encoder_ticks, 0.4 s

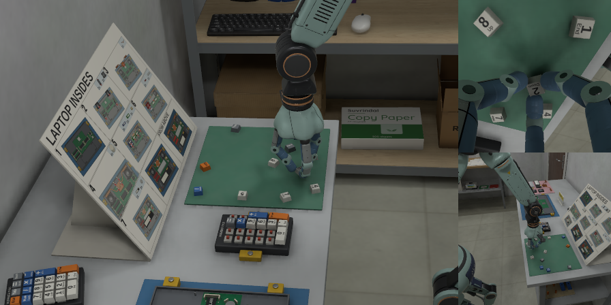R joints -5 28 117 -1 28 -163, 417 42 31, -1 0 -100, -98 19 1, 16, tips 0 -16 146, 13 8 147, -14 8 146. Torso joints 290. Base. Camera 338 1250 960, 14 -80 -59, -99 -12 -8
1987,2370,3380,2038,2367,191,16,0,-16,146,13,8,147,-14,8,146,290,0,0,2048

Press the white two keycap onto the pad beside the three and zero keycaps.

1985,2360,3378,2038,2378,204,1,0,-15,146,11,6,146,-13,7,145,290,0,0,2048
